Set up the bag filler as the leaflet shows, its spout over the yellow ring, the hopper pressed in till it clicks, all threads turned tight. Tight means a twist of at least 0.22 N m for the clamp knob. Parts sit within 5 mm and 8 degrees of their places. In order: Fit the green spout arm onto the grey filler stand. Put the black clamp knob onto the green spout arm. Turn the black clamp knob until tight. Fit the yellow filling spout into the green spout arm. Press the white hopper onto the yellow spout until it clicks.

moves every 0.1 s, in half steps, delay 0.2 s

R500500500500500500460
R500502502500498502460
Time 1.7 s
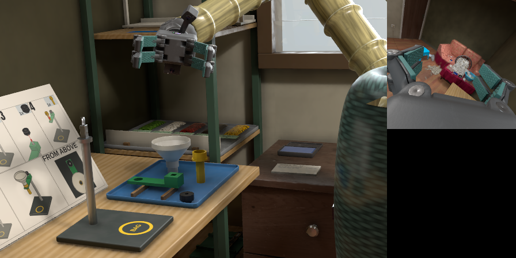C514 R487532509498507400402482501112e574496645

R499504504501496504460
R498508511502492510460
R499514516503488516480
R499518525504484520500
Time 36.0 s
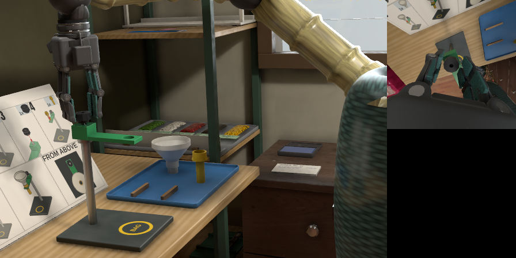C514 R439559539500600500578500562042e532506616

R498504502500400500500e477542519
R500502498500400500500
R502500498500400498500e478540514
R502500498500400498500
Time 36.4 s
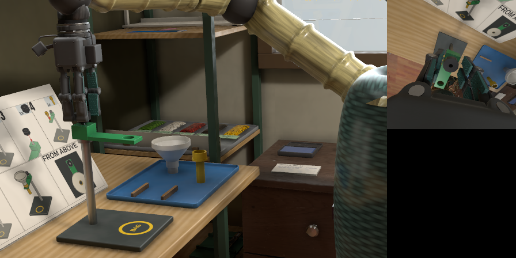C514 R440559539500600500512500599042e527515620

R500502500500422500460
R500502500500458500460e493518505
R500500498500486500463
R500500500
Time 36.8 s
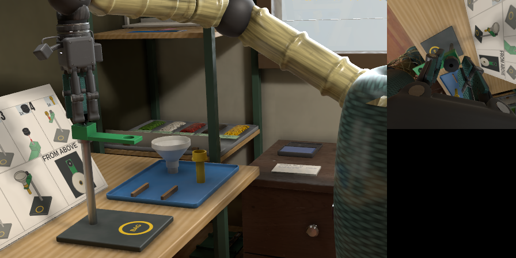C514 R440559538500600500450500587031e524521622

hold
hold
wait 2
R500500500500544500500
R500500500500588500500e515470491
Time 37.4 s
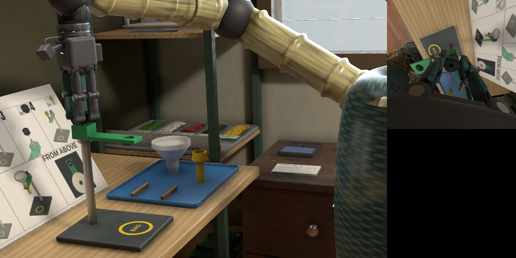C514 R440559538500600500448500585030e524521622

R500500500500602500500
R500500500500602500500e520464486
R500500500500604500500
R500502500500604500500e521460482
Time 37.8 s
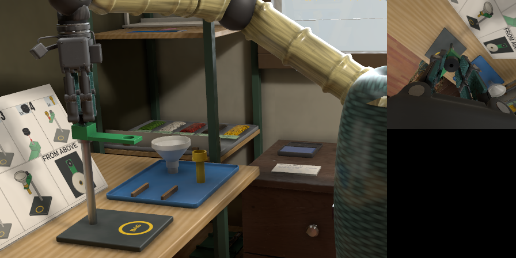C514 R440559538500600500517500599030e527514620

R500502500502602500500
R500502500502602500500e520460478
R500502500500602500500
R500502500500602500500
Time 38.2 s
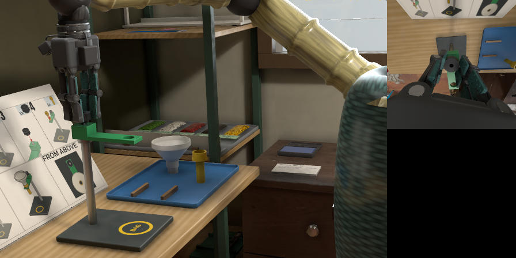C514 R440559538500600500582500557030e532505615

R500502500502604500500e522460467
R500502500502604498500
R500502500502602498500
R500502500502602498500e524460457
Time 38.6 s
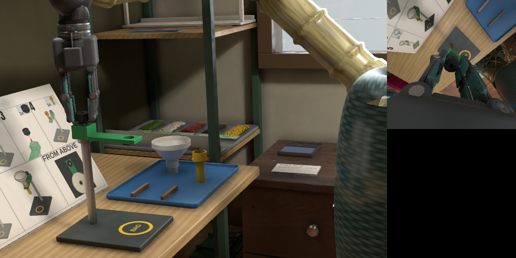C514 R440559538500600499598500482030e538495609

R500502500502602498500
R500502500502602498500e523462451
R500502500502602498500
R500502502502602498500e522466443
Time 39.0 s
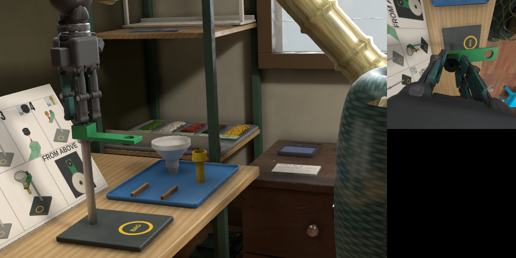C514 R440559538500600500557500418030e543486599

R500502502502602498500
R500502502502602498500
R500502502502602500500e520472435
R500502502502602500500
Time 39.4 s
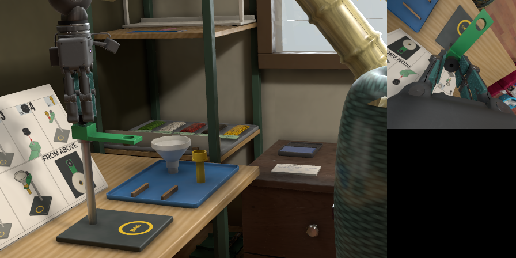C514 R440559538500600499482500402030e549479585

R500502502502602498500
R500502502502604500500
R498502502502602500500e515486422
R498502502502596498512
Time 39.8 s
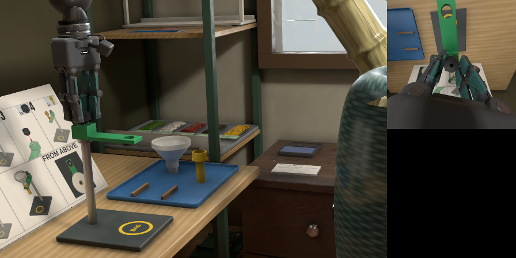C514 R440559538500600499424499436030e552475574

R498502502502562498500e504498458
R500502500502520500500e497502507
R502502500502466500500e488506553
R502500502500424500500
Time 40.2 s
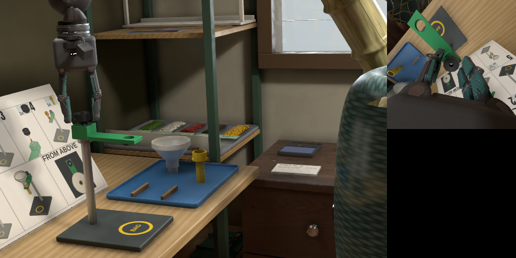C514 R439560538500600500401500487042e555473562

R498500500500404500500
R500500498500398500500e480522575
R502498498500398500500
R500500502498398500500
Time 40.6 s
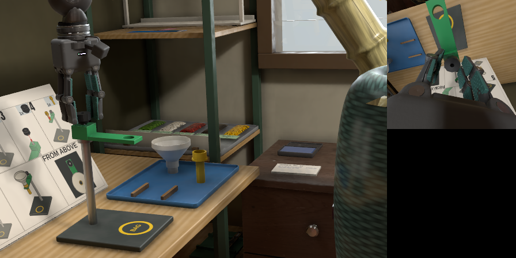C514 R440560538500600500431500428042e551476578

R500500500498402500500e476532568
R500500498500410500500e481526548
R500500498500410500500
R502500498500404500500
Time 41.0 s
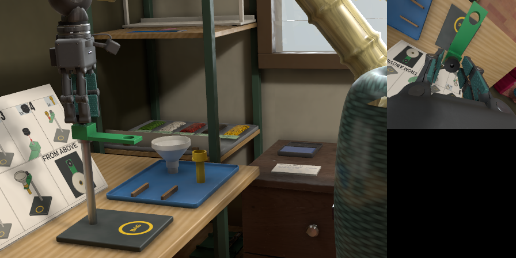C514 R439560539500600500498500400042e546482591

R500500500500400500500
R500500500500396500500e473540552
R500500498500396500500
R500502500500396500500
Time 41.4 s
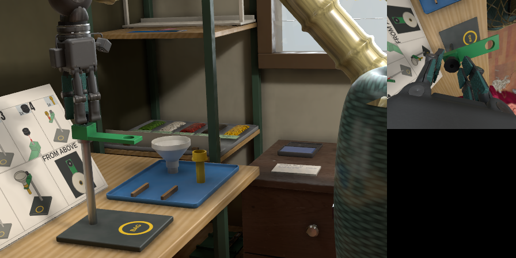C514 R440559538500600500568500426042e541489602

R500500500500398498500e473544542
R502500498500398498500
R500502500498396500500
R500500500498396500500e476546533
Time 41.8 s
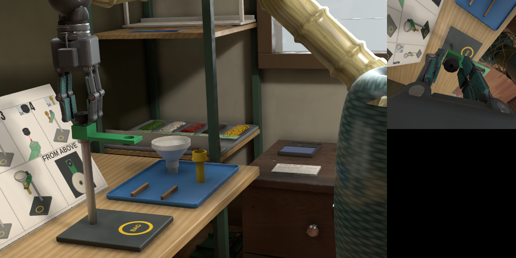C514 R440560538501600500600499497042e535498611

R502498500500396500500
R500500498500398500500e476544523
R500500498500398500500
R500500500500396500500e477542521
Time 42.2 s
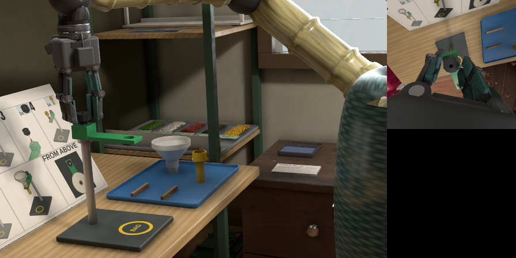C514 R440559538500600500572500569042e531508617

R502500500500396500500
R500502498500396500500e479542516
R500500498500396500500
R500500500500396500500e478540510
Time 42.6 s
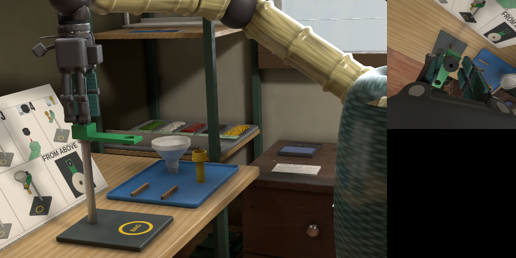C514 R440560538500600500501500600042e526517621

R502500500500414500460
R500502500500454500460
R500500498500484500460
hold
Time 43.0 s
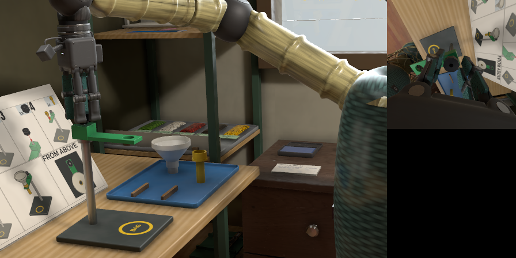C514 R440560538500600500444500583031e523523623

hold
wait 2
R500500500500546500500e505486495
R500500500500590500500
R500500500500604500500e518464488
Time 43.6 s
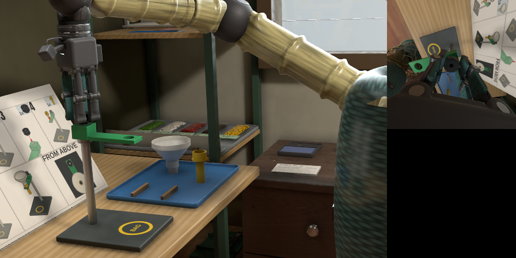C514 R440560538500600500443500582031e523523623

R500500500500608498500
R500500500500608498500e519460484
R500500500500608500500
R500500500500606500500e521460480
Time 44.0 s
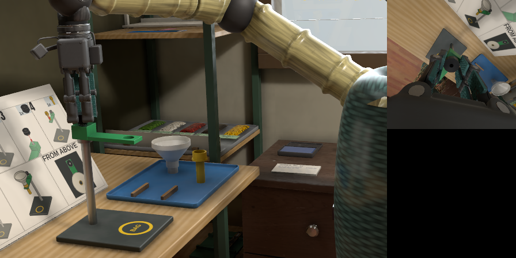C514 R440560538500600500524500597031e528513620

R500500500502604500500
R500500500502606500500e522458475
R500500500500606500500
R500500500500606500500
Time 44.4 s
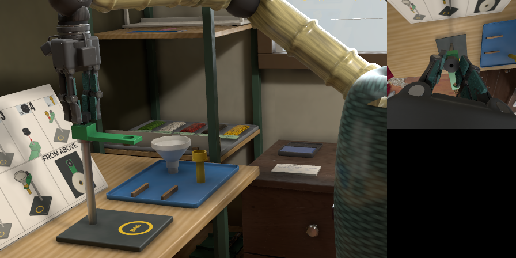C514 R440560538500600500582500558031e531506616

R500500500502606498500e523458463
R500500500502606498500
R500500500502606498500e523460459
R500500500502606498500
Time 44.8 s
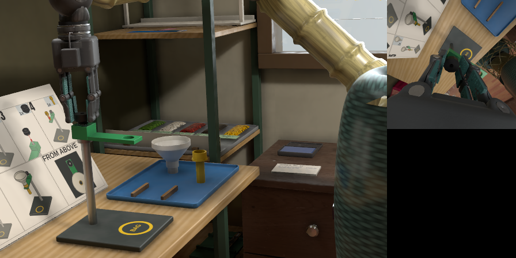C514 R440560538500600499595500470030e538494607

R500502500502606498500
R500502500502606498500e522462447
R500502500502606498500
R500502502500606498500
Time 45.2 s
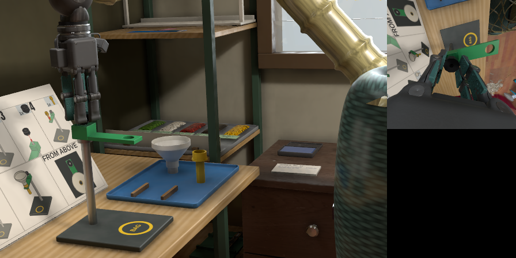C514 R440560538500600500544500410030e544485597

R500502502500606498500e523470439
R500502502502606498500
R500502502502606498500e519474431
R500502502502606500500
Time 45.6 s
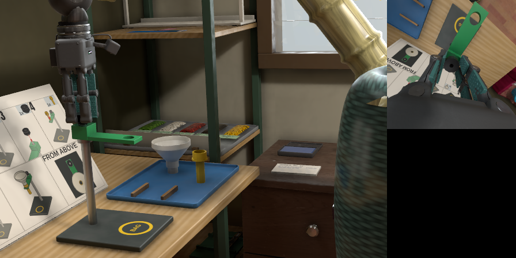C514 R440560538500600500464500407030e549478582

R500502502502606500500
R500502502502606498500e517486419
R498502502502600498511
R498502502502564500500e506496458
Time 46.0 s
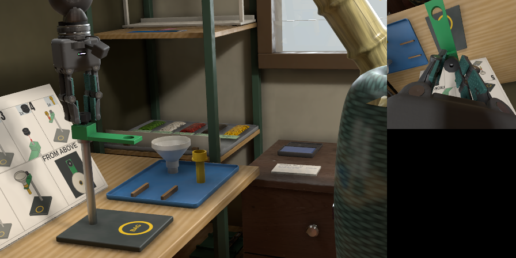C514 R440560538500600499408500462030e554473566

R500502502502520500500e498502509
R500502502500466498500e488508553
R500500500500426500500e482514575
R500498498500406500500
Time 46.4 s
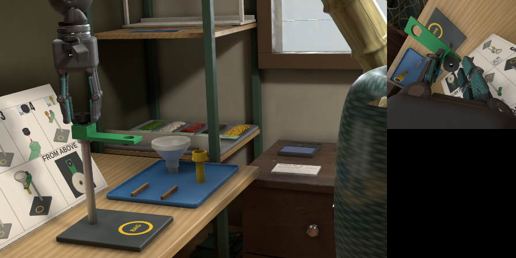C514 R440560538500600500400500495042e554473566

R502498498500396500500
R500500500500392500500e478526576
R500502500500394500500
R500500500500400500500
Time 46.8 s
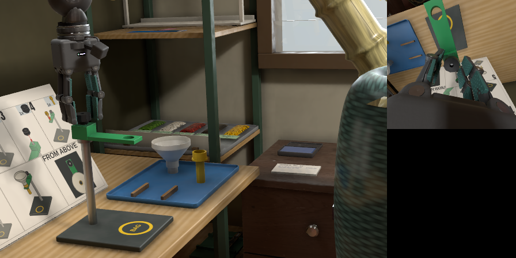C514 R440560538500600500429500429042e549478583

R502498498500406500500
R502498498498406500500
R500502500500402498500
R500502500500396500500
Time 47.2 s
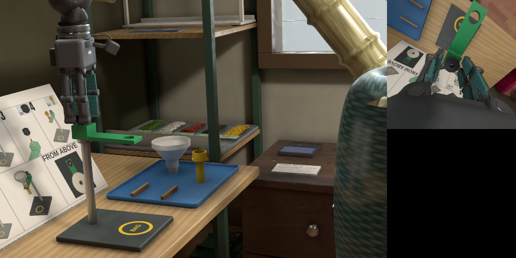C514 R440560538500600500498500400042e545484595

R500500498500394500500
R500498500500394500500e471544550
R500500500500392500500
R500502500498392498500
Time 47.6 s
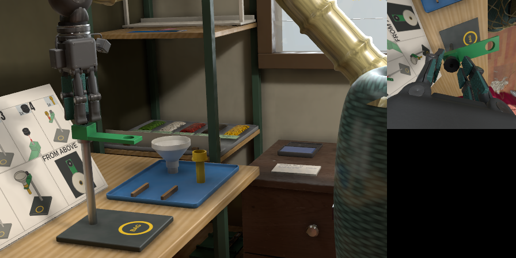C514 R440560538500600500570500428042e539492605

R502500498500394498500e473548538
R500500500500392500500
R498502500500392500500
R502500498500392500500e477546527
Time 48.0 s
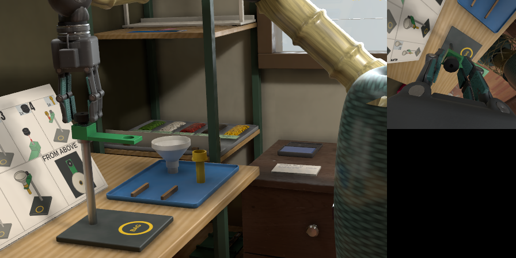C514 R440560538501600500600499503042e533502614

R502500498498394500500
R500500502498394500500e476544523
R500500500500394500500
R500500498500392500500e476542515
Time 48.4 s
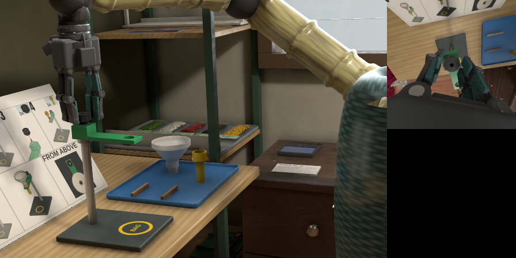C514 R440560538500600500566500575042e529512619

R500500498500392500500
R500500500500392500500e478540510
R502500498500392500500
R500502498500410500460e483534507
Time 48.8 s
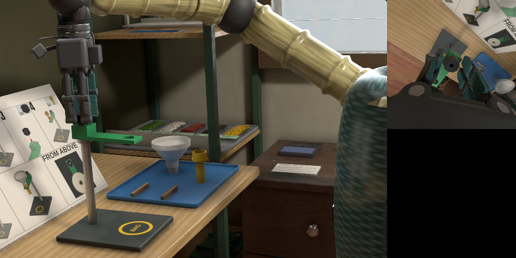C514 R439560539500600500489500599042e524521623

R500500500500448500460
R500500500500480500463
hold
hold
